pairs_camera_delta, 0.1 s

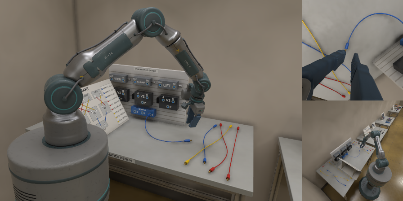R 205 114 1184, -11 80 59, -25 -60 76, 20. Base. Camera 593, 3 -95 -31

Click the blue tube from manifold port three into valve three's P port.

position x=-2 y=+10 z=+4
